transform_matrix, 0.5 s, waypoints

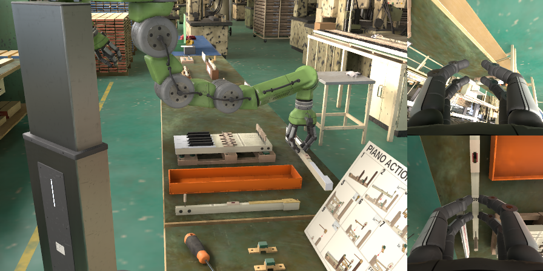R 547 -454 89, 1 0 -100, -70 72 0, 6, tips 19 -10 146, 18 12 147, -18 11 146, -18 -11 146. L 467 462 311, 52 -24 -82, 4 96 -26, 21, tips 18 18 146, 18 -19 147, -18 -19 146, -18 19 146. Base. Camera -759 -1058 634, 73 59 -34, 63 -78 0
right matrix: -0.716 -0.698 0.010 0.547 -0.698 0.716 0.004 -0.454 -0.010 -0.004 -1.000 0.089; gripper: 0.006; thumb: 0.019 -0.010 0.146; index: 0.018 0.012 0.147; middle: -0.018 0.011 0.146; ring: -0.018 -0.011 0.146
left matrix: -0.851 0.035 0.524 0.467 -0.108 0.965 -0.240 0.462 -0.514 -0.261 -0.817 0.311; gripper: 0.021; thumb: 0.018 0.018 0.146; index: 0.018 -0.019 0.147; middle: -0.018 -0.019 0.146; ring: -0.018 0.019 0.146
base: 0.000 0.000 0.000

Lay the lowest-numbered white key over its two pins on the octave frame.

right matrix: -0.715 -0.699 0.004 0.547 -0.699 0.715 0.006 -0.454 -0.007 0.002 -1.000 0.126; gripper: 0.000; thumb: 0.019 0.019 0.129; index: 0.018 -0.029 0.119; middle: -0.018 -0.027 0.120; ring: -0.018 0.026 0.122
left matrix: -0.851 0.035 0.524 0.467 -0.109 0.964 -0.241 0.462 -0.514 -0.262 -0.817 0.311; thumb: 0.018 0.019 0.146; index: 0.018 -0.019 0.146
